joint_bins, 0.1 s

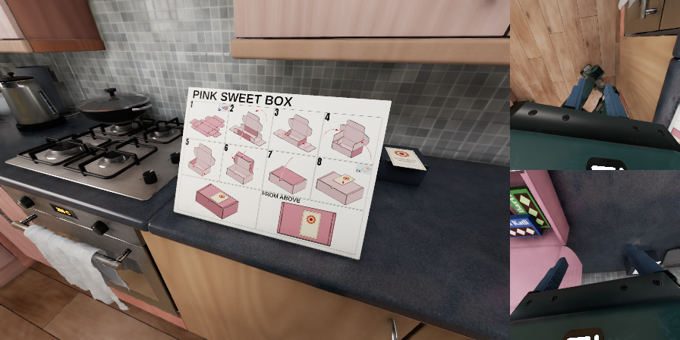R joints 100 125 -63 121 -91 98 18, 220 -572 146, 39 -27 -88, 43 90 -9, 106. L joints 114 81 -77 133 -60 113 -81, 264 308 133, 0 0 -100, 64 -77 0, 36. Torso joints 317. Base. Camera 117 -17 355, 82 -16 -55, -19 -98 0

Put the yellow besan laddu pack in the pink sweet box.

124 117 130 132 128 127 138 246 128 129 128 129 128 128 128 83 129 128 128 128
